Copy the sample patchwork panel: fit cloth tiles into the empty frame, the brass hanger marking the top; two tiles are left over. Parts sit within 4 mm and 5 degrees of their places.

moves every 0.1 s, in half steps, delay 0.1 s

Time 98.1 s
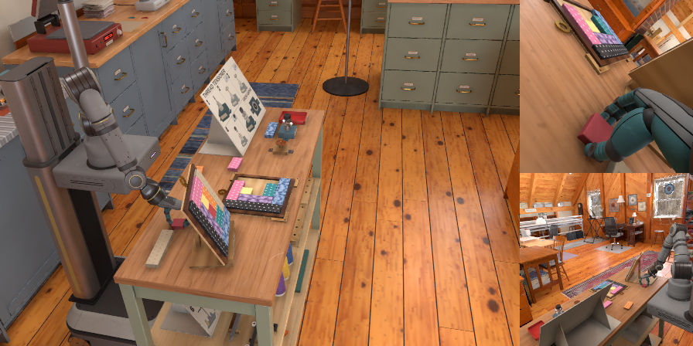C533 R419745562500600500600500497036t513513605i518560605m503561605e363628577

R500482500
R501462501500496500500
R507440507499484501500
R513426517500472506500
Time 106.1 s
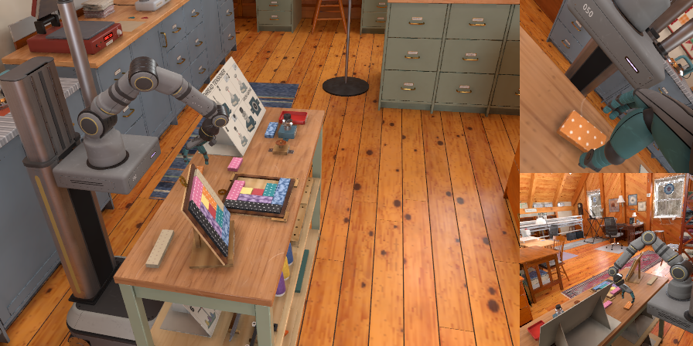C533 R425736638501600500401501513064t513501604i518577605m503577605e401635611

R496520498500486503500
R499510499
R499502499500498500500
hold
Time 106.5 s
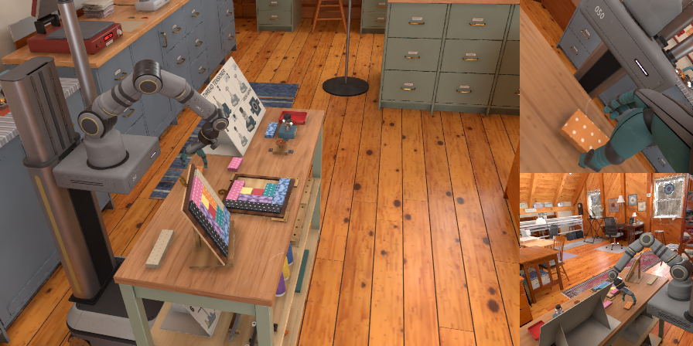C533 R424739638500600500400500507064t513501604i518577605m503577605e403637611

hold
hold
R501512499t500505500i500496500m500495500
R501526499
R501534499t500505500i500496500m500495500
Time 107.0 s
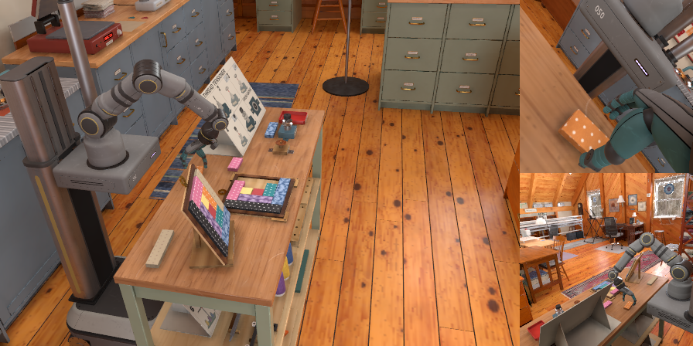C533 R424739638500600500400500507062t513501604i518577605m503576605e403637611

R500530500t500505500i500495500m500495500
R500520500t500505500m500495500
R499512499t500505500i500495500m500495500
Rt500505500i500495500m500495500
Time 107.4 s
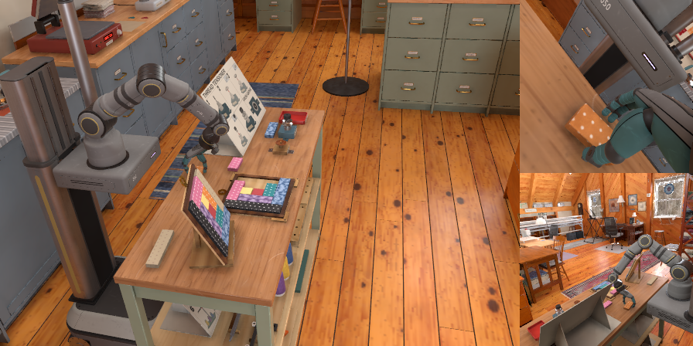C533 R424744638500600500400500507050t513508604i518570605m503570605e405640611

Rt500505500i500495500m500495500
Ri500495500m500495500
Rt500504500i500495500m500495500
Rt499500500i500495500m500498500
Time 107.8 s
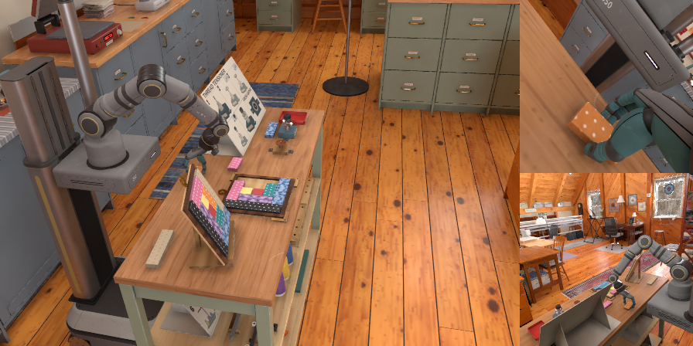C533 R424745638500600500400500507039t513513604i518565605m503564605e405641611

Rt500499500i500494500m500501500
Rt500505499i500497499m500498499
Rt501512499i500496499m501496499
Rt501517497i500493498m501495499
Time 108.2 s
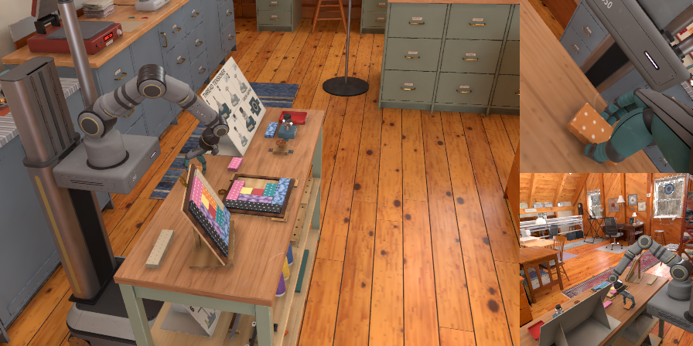C533 R424745638500600500400500507038t513512605i518561606m503563605e405641611

Rt501515497
R501490499500502500500i499491498m500494498
R501474499t501514498m500494499
R501456499500510500500
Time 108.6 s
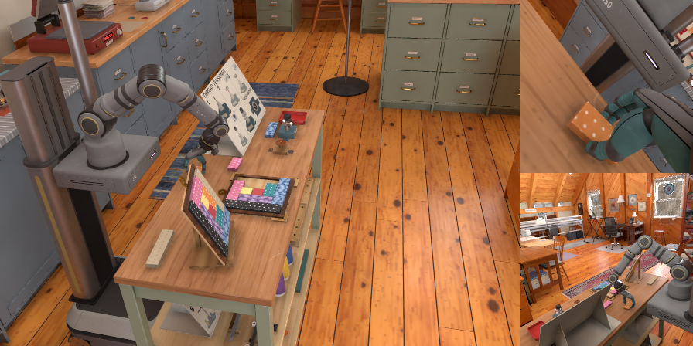C533 R424745638500600500400500507035t513515604i518562605m504562605e405641611

R504446499500520497500
R514442501500532494500
R528442501500540494500
R541450503499542493500
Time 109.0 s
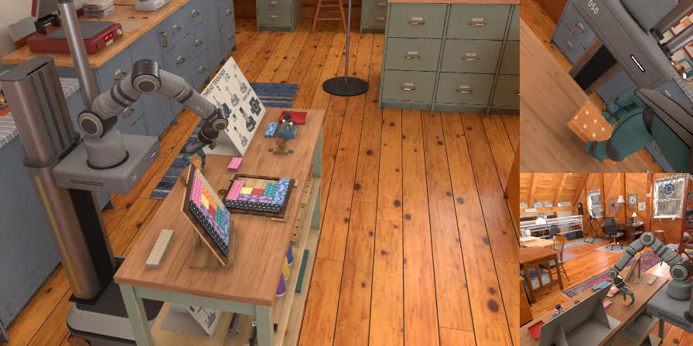C533 R425737638502600500401502517035t513514605i517561605m504562605e401635610

R555462504497544494500
R564476504497544494500
R568488505497546494500
R571494506497546494500
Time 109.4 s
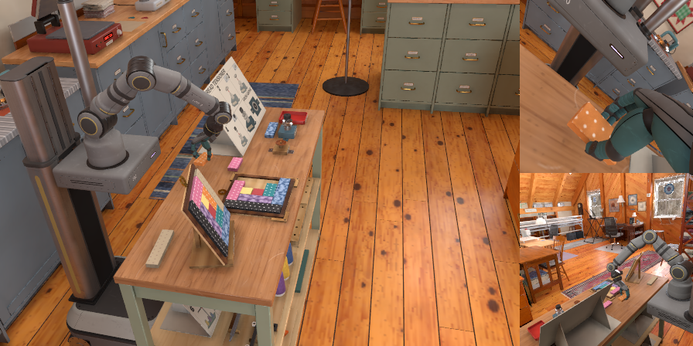C533 R434730639505600497409506541035t513514605i517561605m504562605e399633609

R572498504496544493500
R572500501496544493500
R571500497496544493500
R571500489495546494500
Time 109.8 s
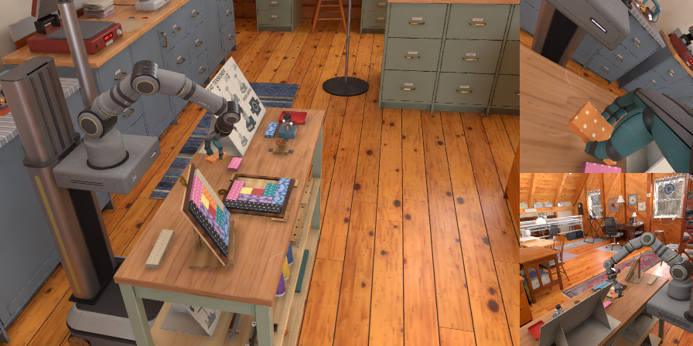C533 R446729640507600493423510563035t513514605i517561605m504562605e402637609

R569498483496544496500
R567498476496544496500
R563500468495544494500
R561500463493546495500
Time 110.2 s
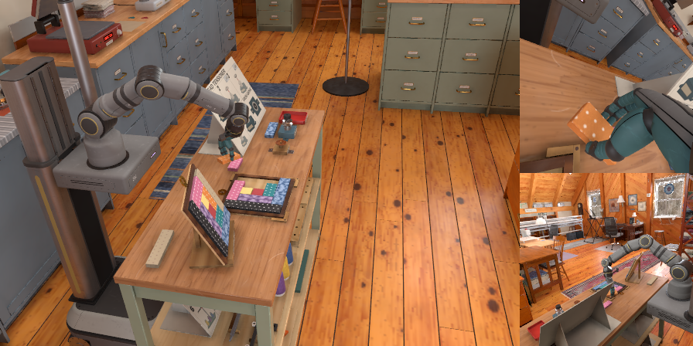C533 R458729637507599489443514581035t513514605i517561605m504562605e405641608

R557500455493546495500
R553498451493544495500
R549498447493544495500
R546498444494544497500
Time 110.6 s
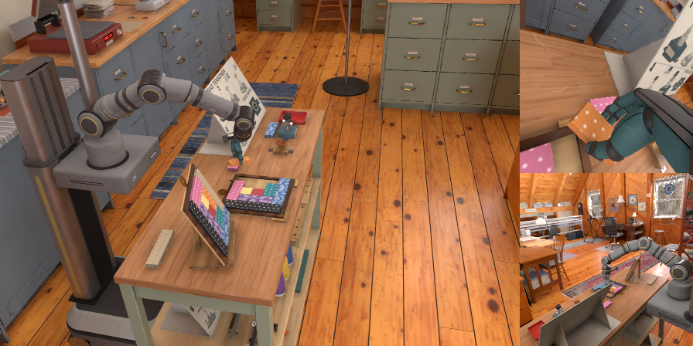C533 R468729630506598483467518592035t513514605i517561605m504562605e407644607

R545500442493544498500
R545504442493544498500
R543510444493544498500
R539520451493544498500
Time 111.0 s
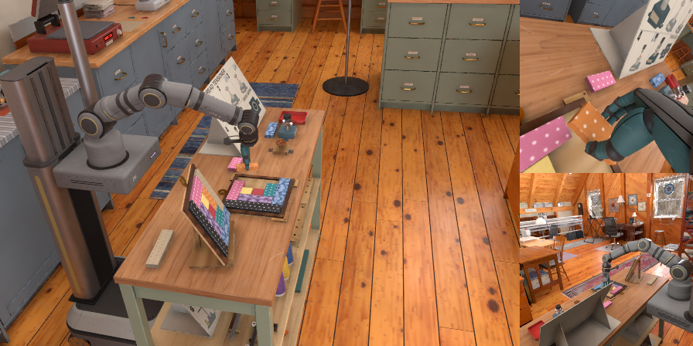C533 R476729621502597478492522597035t513514605i517561605m504562605e408647605

R530528459494540500500
R521534472494532500500
R510532485496524501500
R506522495497516500500
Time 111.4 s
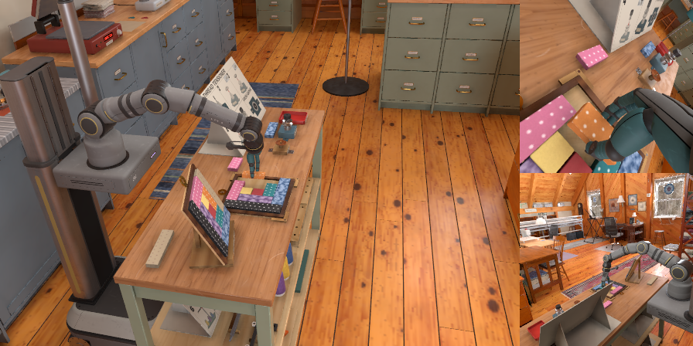C533 R481733613496597475515526595035t513514605i517561605m504562605e410652604

R501512499
hold
hold
hold
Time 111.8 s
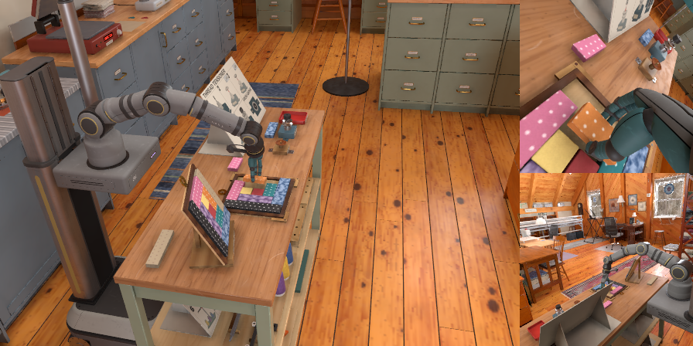C533 R482737613494596474522527594035t513514605i517561605m504562605e410653604

hold
R499500499499498496500
R496504498496496493500
R496506498496496493500
R499508499i501491499m499494498
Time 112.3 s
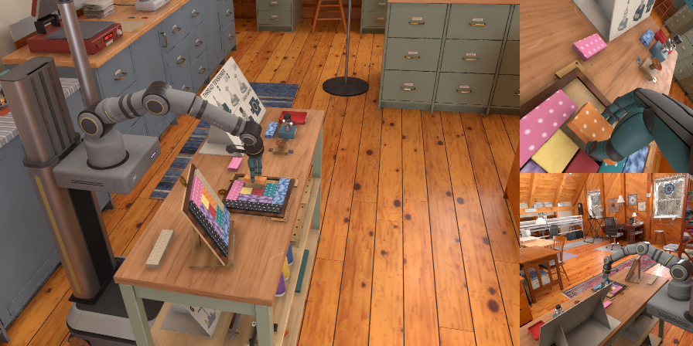C533 R482737612496596473521527594035t513514605i517561605m504562605e410652604

R500512500
R500518500
R500520497
R500520497
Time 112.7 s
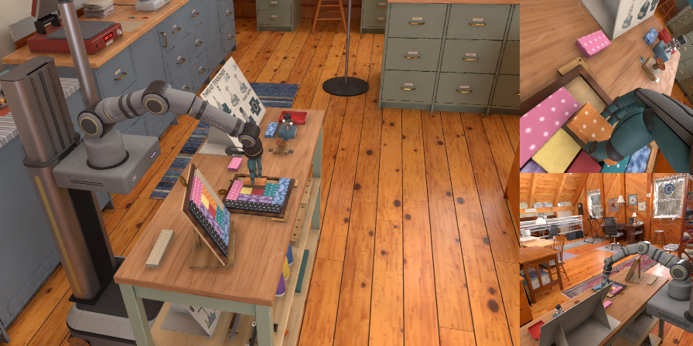C533 R481739612498596472521528594035t513514605i519561606m503561605e410652604

R500516494
hold
R499504496
hold
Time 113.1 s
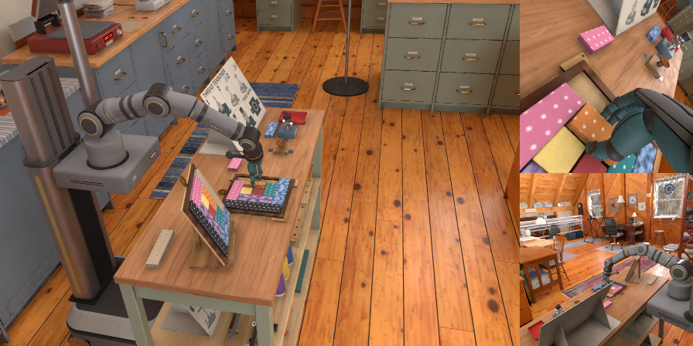C533 R482742612498596472521528594035t513514605i519561606m502561605e411654604

hold
hold
Rt501511498i499494499m501496499
Rt500504500i500498500m500499500
Rt500499500i500501500m500501500
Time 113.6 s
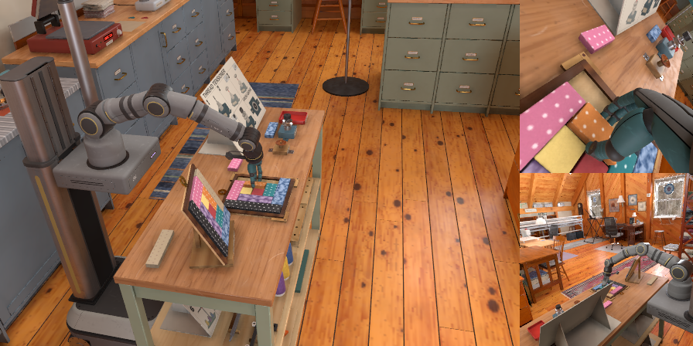C533 R481742612498596472521528594035t513514605i518561606m503561605e411654604

Rt500499500
Rt500498500i500502500m500502500
R499496499t500498500i500502500m500503500
Rt500495500i500507500m500506500
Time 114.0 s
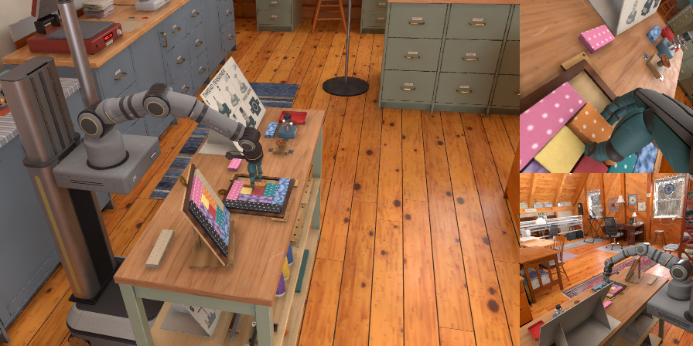C533 R481742612498596472521528594039t513512605i518563606m503563605e411654604

R501492499t500491500i500512500m500511500
R501480499501502499500t500490500i500513500m500512500
R497464497503504500500t500493500
R483440491504516499500
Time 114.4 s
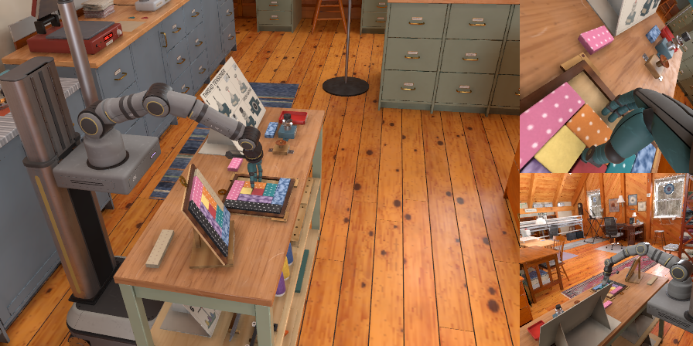C533 R482741612498596472521528594057t513504605i518574606m503574606e410653604

R465426480506526500500m501501500
R436436466507538499500e438404486
R410458453507542499500
R392480442509546497500
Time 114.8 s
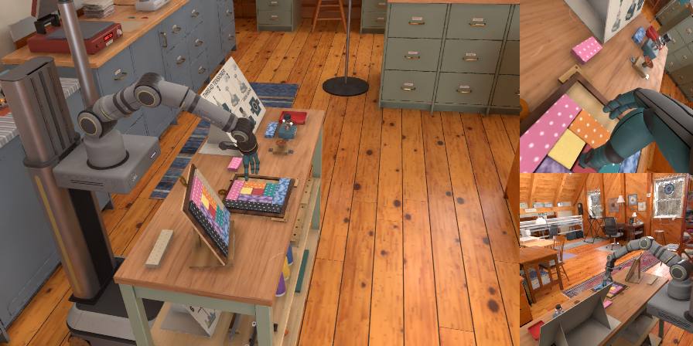C533 R477731609495597475533525591065t513500605i518578606m503577606e404642602

R384490436509546497500
R384496433509546497500
R385500432509546497500
R390500428507546499500
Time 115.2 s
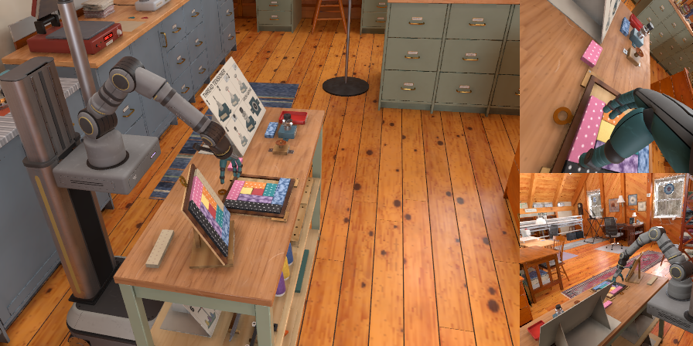C533 R455728598492598482560519578065t513500605i518578606m504577606e386626597

R393500422509546497500
R399500414507546496500
R405500406506546495500
R415500399506546495500
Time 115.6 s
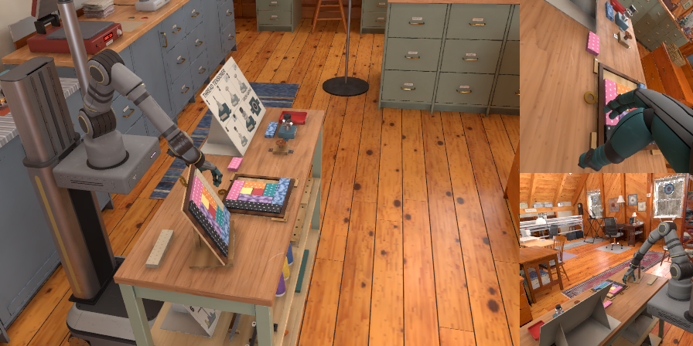C533 R439728587490599489577515562065t513500605i518578606m504577606e376621595

R421500394506546495500
R431500387506546495500
R436500384503546494500
R444500380503546494500
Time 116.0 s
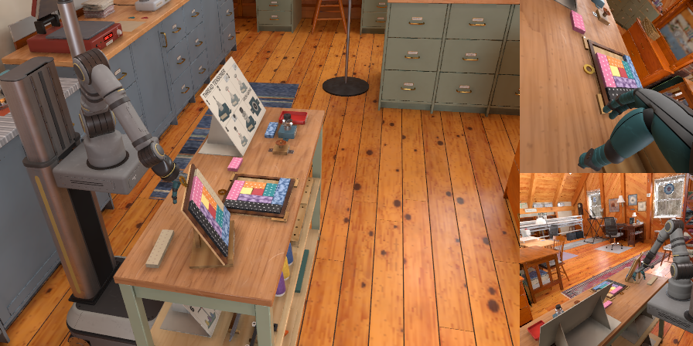C533 R425728569492600495591510539065t513500605i518578606m504577606e367619591

R447500378502546493500
R451504376503546492500
R451510379502546493500
R459528397502542493500
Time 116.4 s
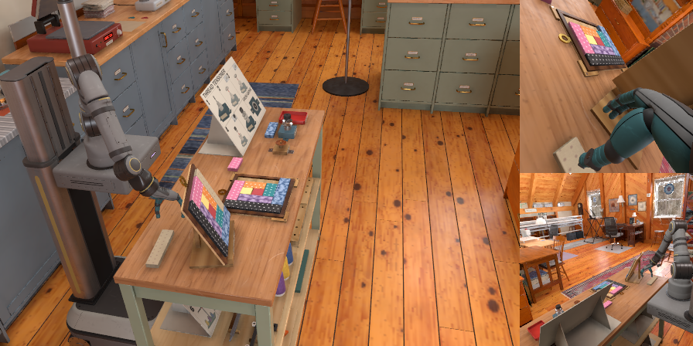C533 R415728547496600499599504510065t513500605i518578606m504577606e362622584

R468544421499536493500
R479552451500528494500
R491548476499522496500
R497532491499514499500
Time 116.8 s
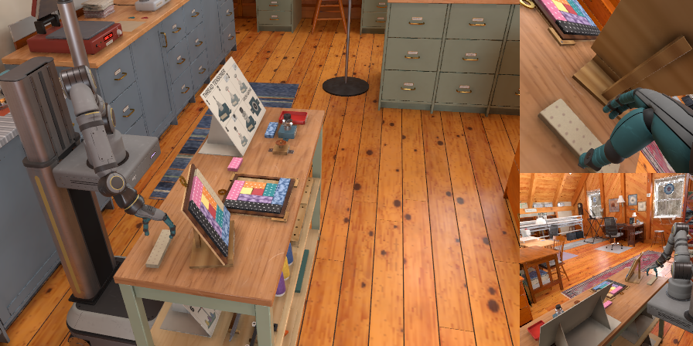C533 R410734534499600500600501491065t513500605i518578606m504577606e360627577

hold
hold
hold
hold
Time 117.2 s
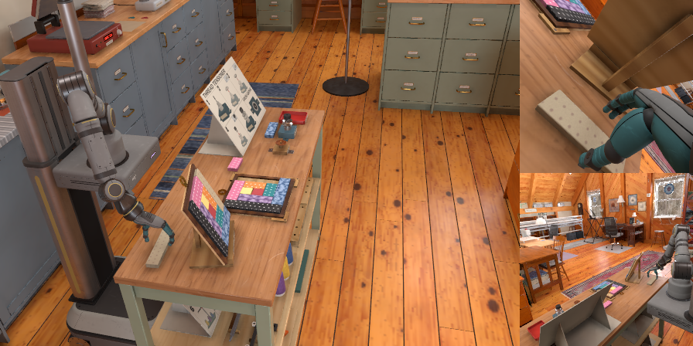C533 R409738533500600500599500485065t513500605i518578606m504577606e359629575

hold
hold
R503500500
Re507500502
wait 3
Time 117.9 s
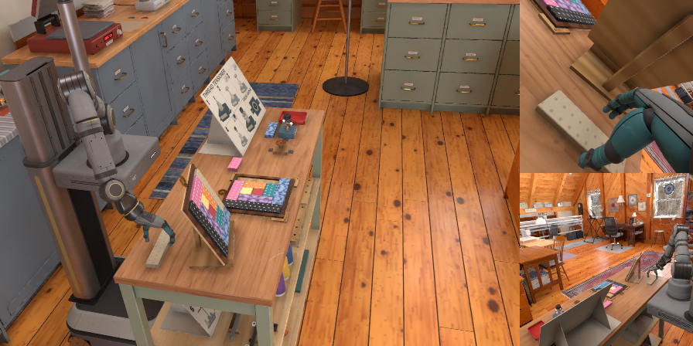C533 R409738533500600500599500485065t513500605i518578606m504577606e360629575

hold
R501512501t500503500i499497500m500495500
R503526503
R503534503t500504500m500495500
R501532501t500503500i500498500m500495500
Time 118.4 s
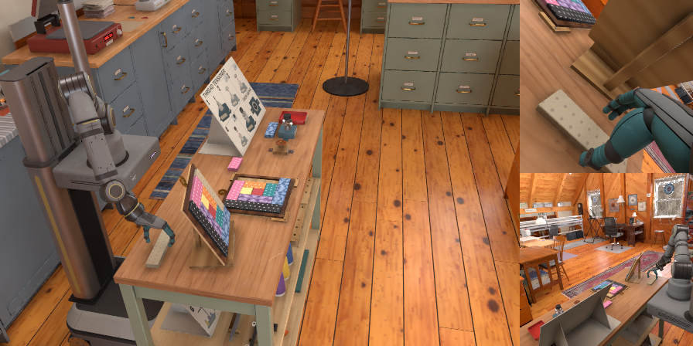C533 R410740533500600500599500485060t513502605i518576606m504574606e360630574

R500522500t500503500i500498500m500495500
R500512500t500503500m500495500
Rt500504500i500498500m500495500
Ri500498500m500495500
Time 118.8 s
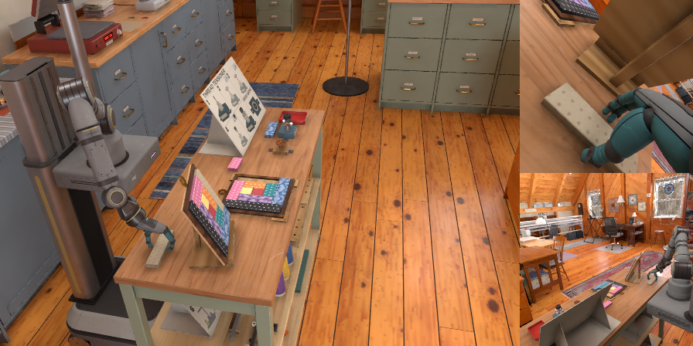C533 R410745534500600500599500485053t513506605i518574606m504568606e360633571

Rt500504500m500494500
Rt500504500i500497500m500494500
Rt500504500m500494500
Rt499504500m500494500
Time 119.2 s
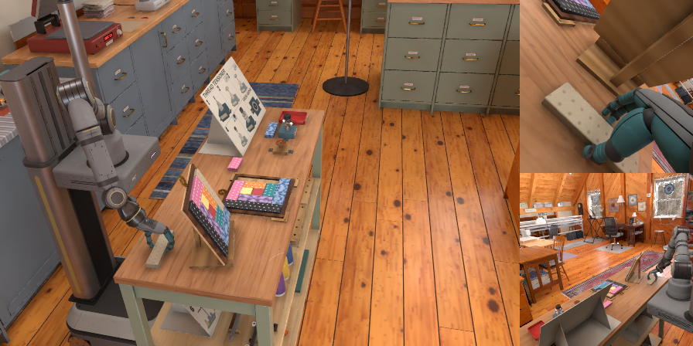C533 R410745534500600500599500485044t513510605i518572606m504562606e360633571

Rt499499500i500497500m500500499
Rm500500499
Ri500496499
Ri500495500
Ri500495500
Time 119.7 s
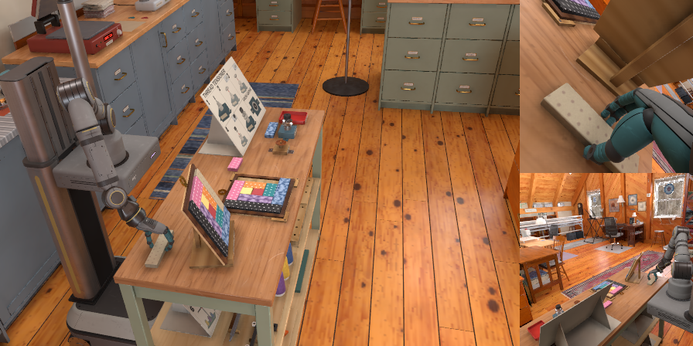C533 R410745534500600500599500485042t513509605i517566605m504560605e360633571

Ri500495500
Ri500494500
Ri500494500
Ri500494500
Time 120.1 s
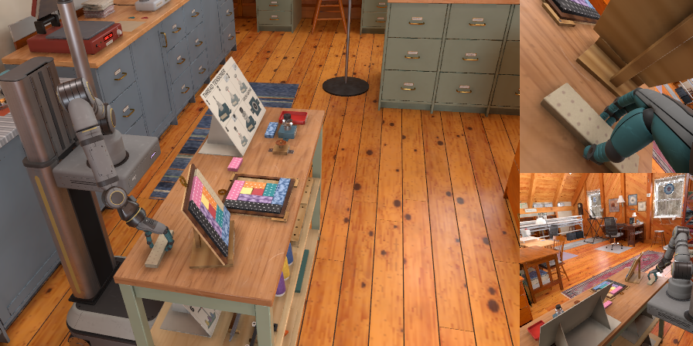C533 R410745534500600500599500485039t512509605i517560606m504560605e360633571

Rt500504500i500498500
Rt501510499i500496498m500498499
Rt501515498i500493498m500496499
Rt501515498i500491498m500496499
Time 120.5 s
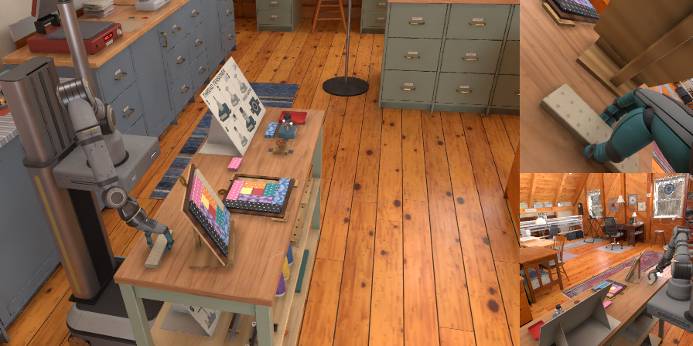C533 R410745534500600500599500485036t513511605i518559605m504560605e360633571

Rt501515498i500489498m500494499
R500496500
R500480500500498500500i499489497
R503460503500496500500
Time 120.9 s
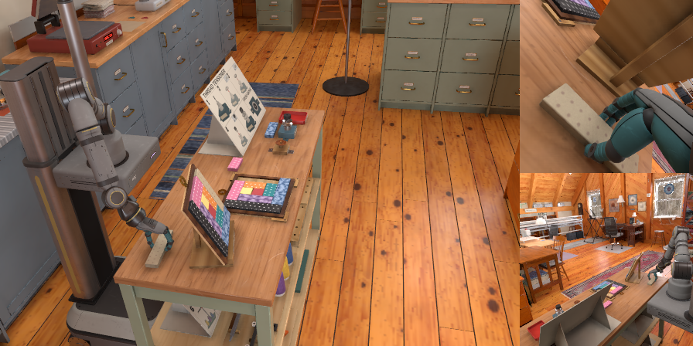C533 R410744534500600500599500485035t513511605i518558606m504559605e360633571

R507430513501486501500
R513410529500474503500
R526412558501462504500
R539430589500458506500
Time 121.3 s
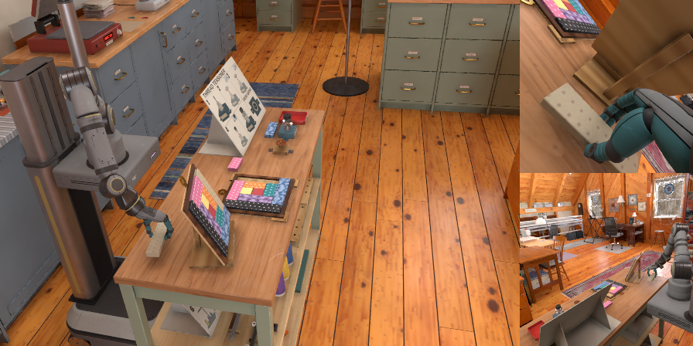C533 R412731538499600499600501498035t513511605i517558606m504559605e361625581

R549460615501454507500
R555480627500454506500
R557494630500454506500
R559498631500454506500
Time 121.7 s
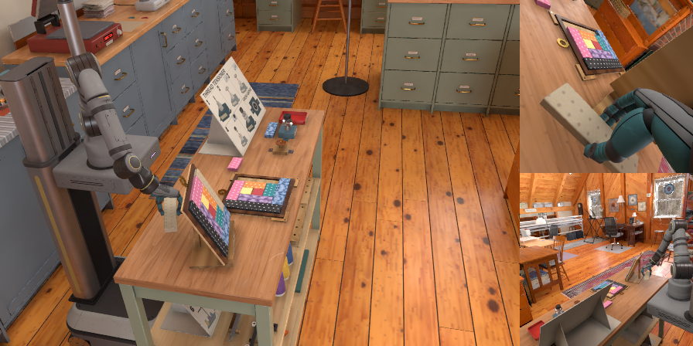C533 R419726555496600499598504521035t513511605i517558606m504559605e363620588

R564500628500454506500
R570500626498454504500
R577500622498454504500
R583498616497454506500
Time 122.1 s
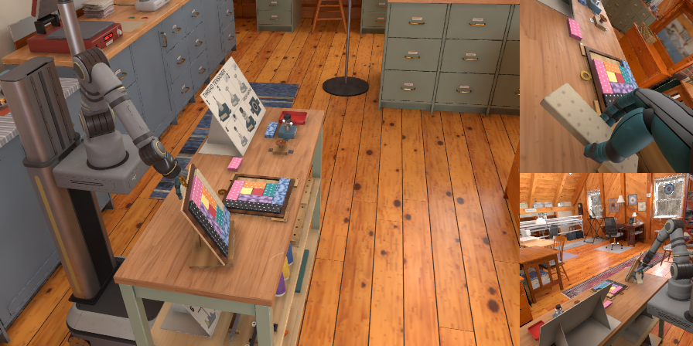C533 R430726577494600496588508546035t513511605i517558606m504559605e368619593

R592498611497454506500
R599498604496454504500
R605500599497454503500
R610500592497454503500
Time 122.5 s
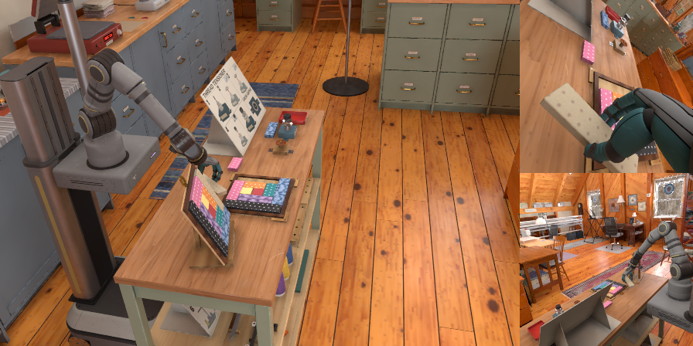C533 R446726595492599492572512568035t513511605i517558606m504559605e377621595

R613500586497456503500
R617498582496456501500
R617500579496456501500
R616506578494456500500
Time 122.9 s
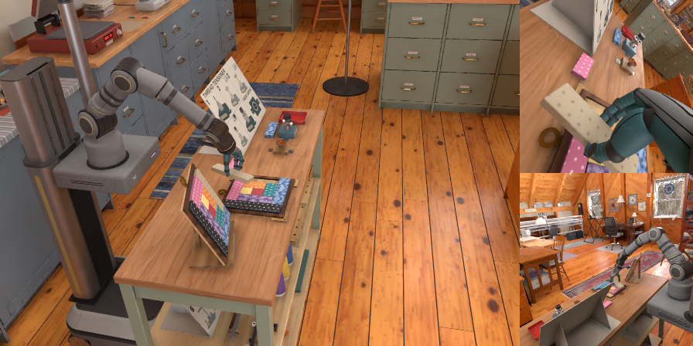C533 R465726610492599488551514585035t513511605i517558606m504559605e392630598

R601524568494458500500
R580540554494464500500
R550550533497472500500
R525548515499480499500
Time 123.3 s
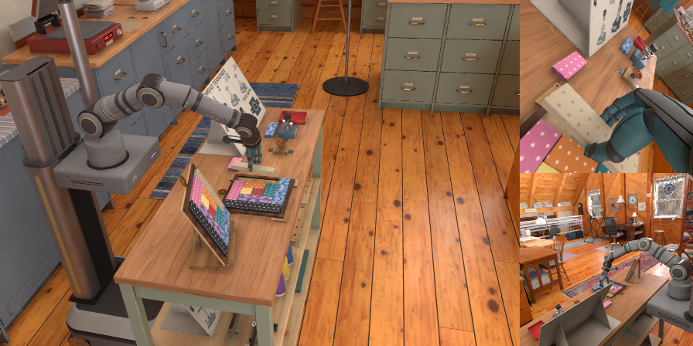C533 R483731621495598483528518594035t513511605i517558606m504559605e409650605

R510534505499488499500
hold
hold
hold
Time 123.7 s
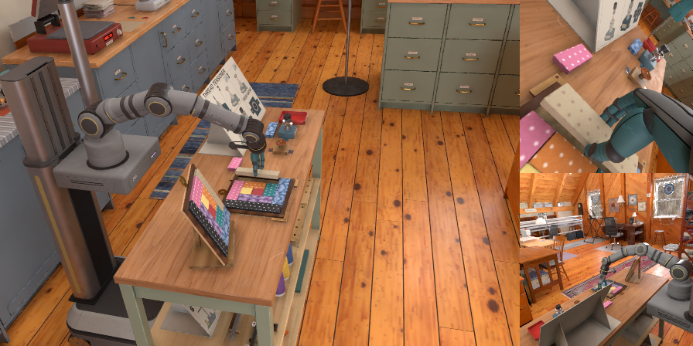C533 R484736622496598482523519596035t513511605i517558606m504559605e411654606

R499498499501500499500
hold
hold
hold
hold
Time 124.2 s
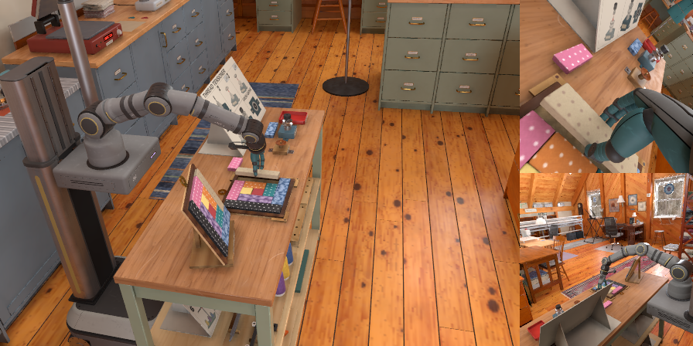C533 R484736622497598483523518596035t513511605i517558606m504559605e411654605

hold
R497498497t500515497
hold
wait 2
R499500499499500499500
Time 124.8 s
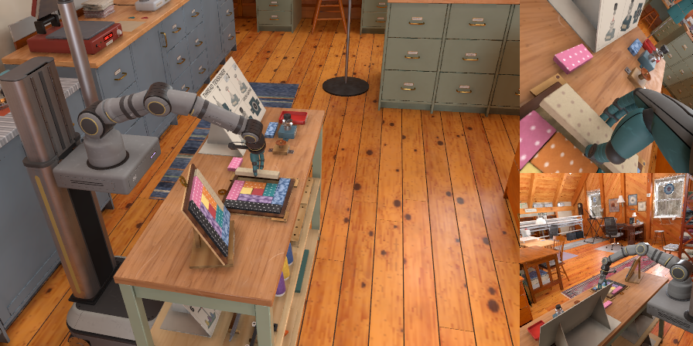C533 R484736622497598483523518596035t512511604i517558605m504559605e411654605

R497504500499500496500
R499506501
R499510501
R500514500
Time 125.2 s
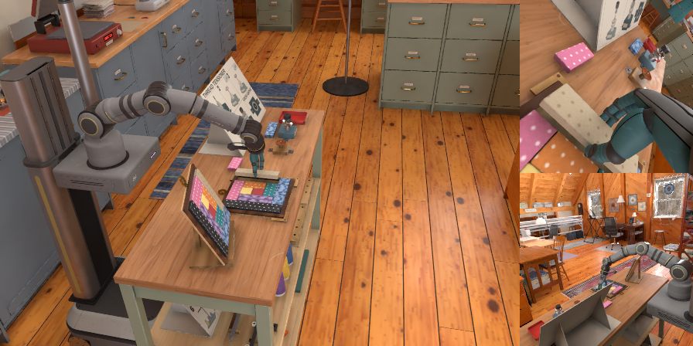C533 R484736622498598482523518596035t512511604i517558605m504559605e410653605

R499518499
R500522497
R500522497
R499516499
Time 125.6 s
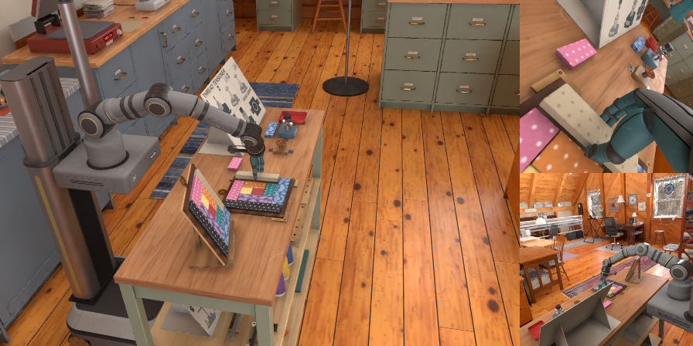C533 R484740622498598482523518596035t512511604i517558605m504559605e411654605

hold
R497502500
hold
hold
R501500499t501512499i500493498m500496498
